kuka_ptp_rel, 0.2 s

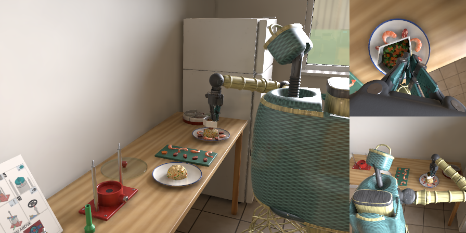R joints 128 88 66 130 -81 -100 -91, 493 -453 116, 1 0 -100, -73 -68 0, 5. Torso joints 455. Base. Camera 27 1369 717, 35 -88 -30, -93 -37 0

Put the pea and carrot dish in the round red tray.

PTP_REL {A1 -0.02, A2 -0.05, A3 -0.02, A4 -0.03, A5 0.00, A6 0.03, A7 0.01}
GRIP(0.0)
SET_base({forward 0.2, left 0.0, turn_left -5.37})
